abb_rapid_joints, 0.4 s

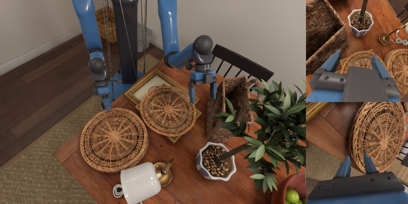R joints -12 6 121 0 -96 90, 533 -123 70, 49 10 -87, 85 17 50, 40. L joints 11 33 115 0 -111 0, 635 320 256, 60 11 -79, 19 -98 0, 94. Torso joints 551. Camera 986 5 812, -52 14 -84, 12 99 9
T_ROB_R: MoveAbsJ [-11.5,5.6,120.6,0.1,-96.3,90.0], vmax, fine, tool0;
T_ROB_R: g_MoveTo 39.7;
T_ROB_L: MoveAbsJ [10.8,33.4,115.2,0.3,-110.8,0.1], vmax, fine, tool0;
T_ROB_L: g_MoveTo 94.0;
Set_torso [551.1];

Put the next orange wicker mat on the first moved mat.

T_ROB_R: MoveAbsJ [-11.2,4.8,119.8,0.2,-94.6,89.7], vmax, fine, tool0;
